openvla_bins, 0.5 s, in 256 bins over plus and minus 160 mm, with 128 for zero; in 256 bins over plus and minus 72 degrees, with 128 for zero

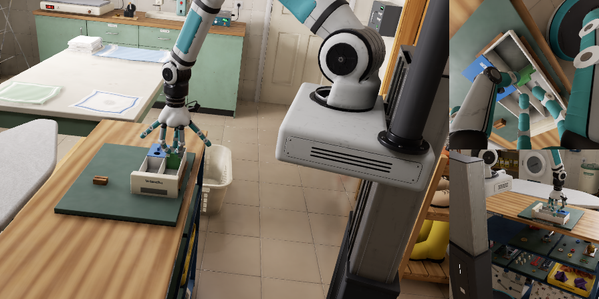R -165 -6 1307, -9 89 44, -7 43 -90, 29, tips 0 -23 146, 109 -35 133, 13 18 146, -13 18 146, -112 -36 130. Camera 1582, 9 -89 -45

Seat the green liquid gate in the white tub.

153 77 87 129 128 128 113 128 114 128 128 128 128 136 139 128 120 140 128 127 128 127
